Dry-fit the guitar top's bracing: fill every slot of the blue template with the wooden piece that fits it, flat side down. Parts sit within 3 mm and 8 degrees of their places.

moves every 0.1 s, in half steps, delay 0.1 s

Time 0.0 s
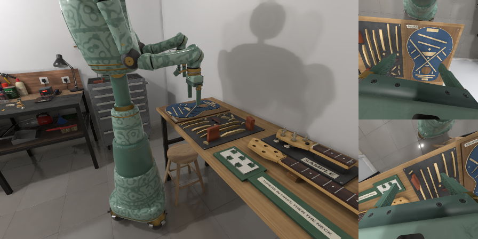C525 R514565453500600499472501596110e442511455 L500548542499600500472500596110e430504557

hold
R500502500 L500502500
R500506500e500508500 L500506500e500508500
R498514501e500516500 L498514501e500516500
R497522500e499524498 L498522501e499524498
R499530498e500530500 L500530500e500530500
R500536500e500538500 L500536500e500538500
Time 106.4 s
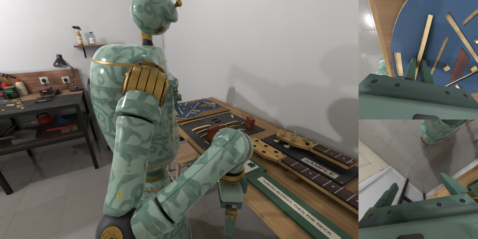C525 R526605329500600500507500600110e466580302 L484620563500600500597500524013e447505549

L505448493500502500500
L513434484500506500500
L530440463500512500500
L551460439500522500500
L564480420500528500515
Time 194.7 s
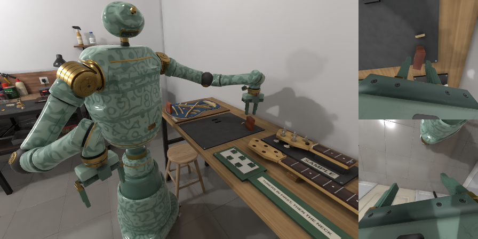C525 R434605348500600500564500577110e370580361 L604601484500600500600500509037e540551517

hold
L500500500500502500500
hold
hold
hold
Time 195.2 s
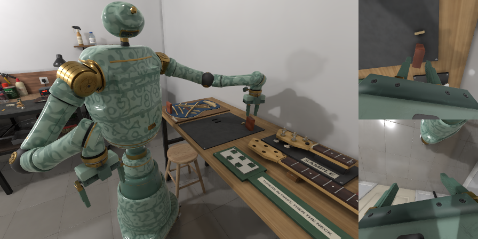C525 R434605348500600500564500577110e370580361 L604602482500600500600500508037e540551515

L500510500
L499522498
L499538498
L499548498498502501500
L500548500
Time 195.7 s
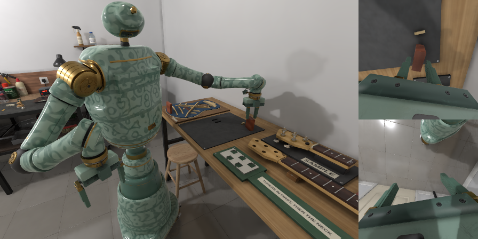C525 R434605348500600500564500577110e370580361 L604607482499600500600501508037e540553514

L501540502500500500500
L500526500
L498512501
hold
L498500501
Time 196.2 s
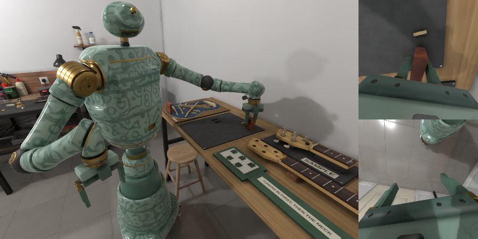C525 R434605348500600500564500577110e370580361 L604615482499600500600501508037e539555512

hold
L500500500500500500463
hold
L500498500
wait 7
L500478503
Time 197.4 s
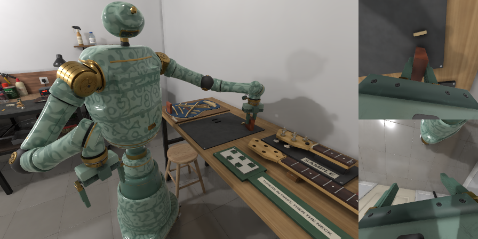C525 R434605348500600500564500577110e370580361 L604615482499600500600501508025e539555512

L496458508500500497500
L491444527500498497500
L484444551500496500500
L477456574498492501500
L471474595500490503500
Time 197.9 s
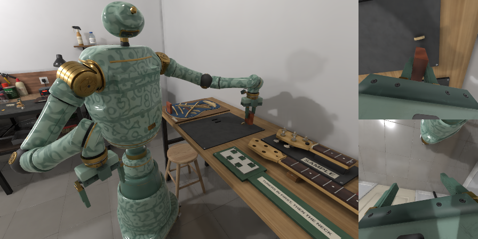C525 R434605348500600500564500577110e370580361 L603605488501600500600499509025e538554520

L467490603501490502500
L468498605501492502500
L468500605498492501500
L468500605498490501500
L468500605500490500500
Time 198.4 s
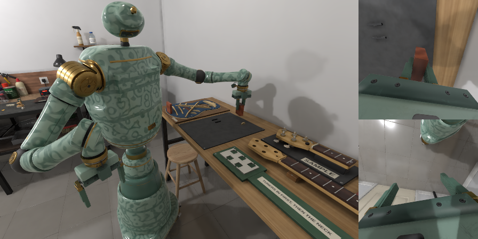C525 R434605348500600500564500577110e370580361 L595602513500600500599500517025e529550543

L467500603501490502500
L467498603501490502500
L468500605500490500500
L468500605500492500500
L468500605498490501500
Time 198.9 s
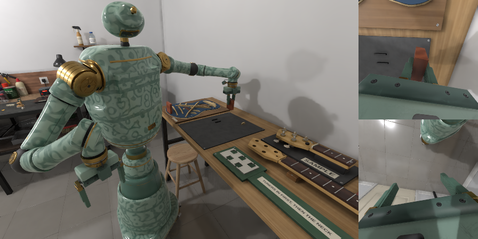C525 R434605348500600500564500577110e370580361 L587602540500600500597500526025e518539561

L469498602498490501500
L467498600501492502500
L469498602503492500500
L470498603500490500500
L468498605500490500500
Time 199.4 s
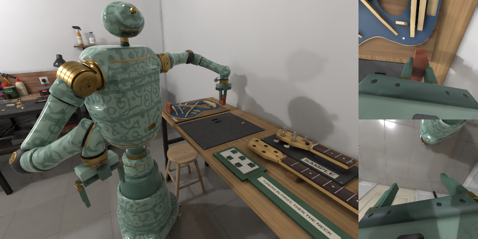C525 R434605348500600500564500577110e370580361 L579602567500600500594500533025e513518567

L468500605500490500500
L471504595500492500500
L474508582501492502500
L479516563503494500500
L485520545503496500500
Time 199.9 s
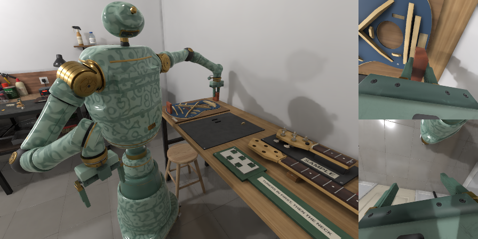C525 R434605348500600500564500577110e370580361 L572603592500600499591500541025e512517568

L492520525500498500500
L497516512
L500510503
hold
hold
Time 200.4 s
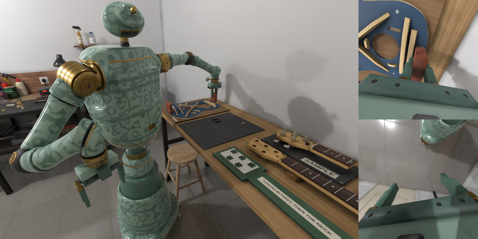C525 R434605348500600500564500577110e370580361 L570607599500600500590500543025e512522568

hold
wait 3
L499504498
L499510498
L499516498
L502516499
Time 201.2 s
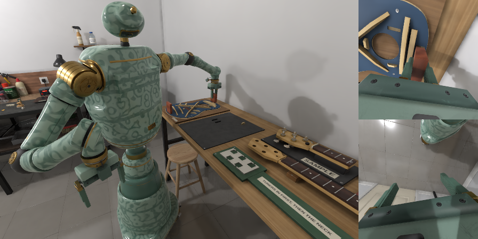C525 R434605348500600500564500577110e370580361 L570608599500600500590500543025e512523568

L502514499
L500510500
L498508501
L498508501
L500504500
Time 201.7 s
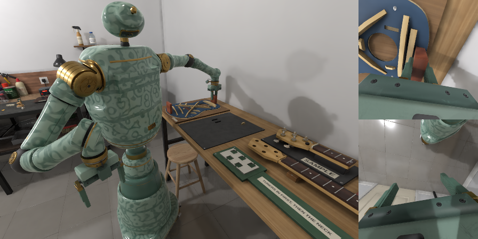C525 R434605348500600500564500577110e370580361 L570612599500600500590500543025e512527567

hold
hold
L500504500500500500510
L500504500500500500506
hold
hold
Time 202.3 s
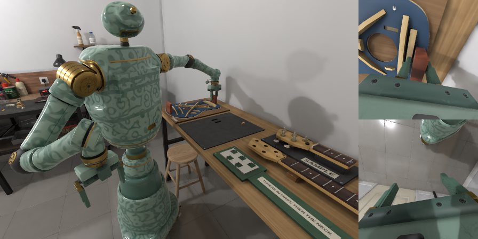C525 R434605348500600500564500577110e370580361 L570613599500600500590500543035e512528567

L499486498
L497464500
L497442502
L498422501
L503412490500504500500
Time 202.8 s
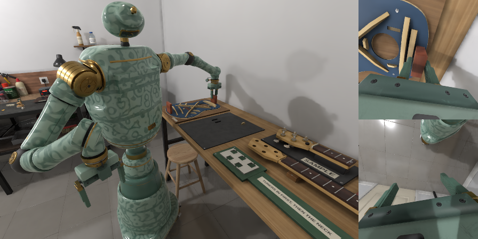C525 R434605348500600500564500577110e370580361 L570606599500600500590500543031e512521568

L507410474500510500500e484436502
L514428453498520501500
L520456433498530501500
L525484419500536500500
L527496412500536500500
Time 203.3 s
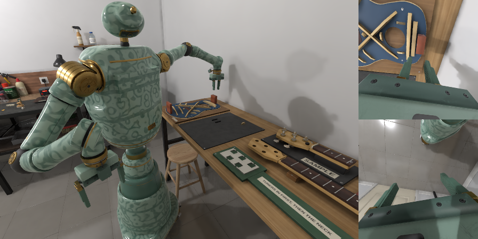C525 R434605348500600500564500577110e370580361 L573588590500600500595500530031e509507568

L525498413500536500500
L525498416500536500500
L527500415499538498500
L527500412497538500500e516528495
L525500413498536501500e519546495
